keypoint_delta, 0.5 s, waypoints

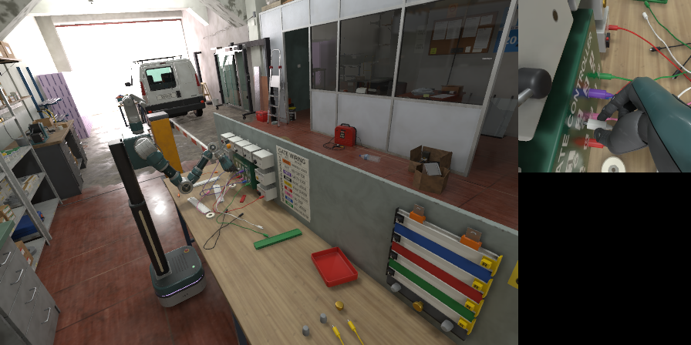R -240 734 1602, 46 79 41, 33 28 -90, 1, tips 13 35 124, 17 58 126, 6 45 63, -10 43 56, -22 41 51. Base. Camera 1763, -5 44 90, 99 11 0

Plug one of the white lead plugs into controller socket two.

R500498510509504486507499493t506520493i503476489m500500500r500500500l501500500 B500500500
